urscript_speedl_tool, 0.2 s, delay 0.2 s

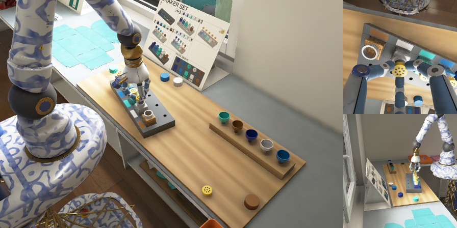R -132 680 802, 2 100 2, -37 -1 93, 23, tips 0 -19 145, 16 10 145, -18 10 146. Base. Camera 798, -2 69 72, 100 2 0

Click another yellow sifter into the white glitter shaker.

speedl(in_tool([0.001, 0.002, 0.037, 0.00, 0.00, 0.00]), a=5)
rq_move(240)
set_thumb([0.000, 0.000, 0.000])
set_index([0.000, 0.000, 0.000])
set_middle([0.000, 0.000, 0.000])
set_base([0.000, 0.000, 0.00])
